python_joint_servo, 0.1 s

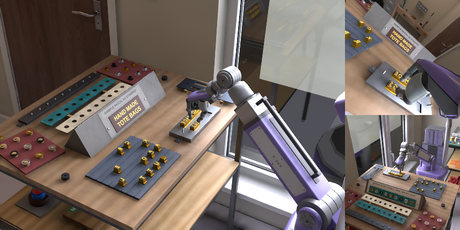R joints 13 127 42 8 -90 -10, 570 -80 58, 2 0 -100, 100 -1 2, 2, tips 15 33 122, 15 67 123, 7 33 71, -8 29 65, -17 31 57. Torso joints 289. Base. Camera -86 1203 1021, 42 -72 -55, -86 -51 1
arm.servo_j([0.228, 2.222, 0.042, 0.133, -1.568, -0.169])
arm.gripper.move(0.002)
arm.move_thumb(0.015, 0.033, 0.122)
arm.move_index(0.015, 0.067, 0.123)
arm.move_middle(0.007, 0.033, 0.071)
arm.move_ring(-0.008, 0.029, 0.065)
arm.move_little(-0.017, 0.031, 0.057)
torso.move(0.289)
base.move(0.000, 0.000, 0.000)

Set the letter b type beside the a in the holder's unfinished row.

arm.servo_j([0.152, 2.233, 0.060, 0.087, -1.573, -0.107])
arm.gripper.move(0.010)
arm.move_thumb(0.015, 0.027, 0.122)
arm.move_index(0.015, 0.069, 0.123)
arm.move_middle(0.007, 0.034, 0.079)
arm.move_ring(-0.008, 0.030, 0.071)
arm.move_little(-0.017, 0.031, 0.062)
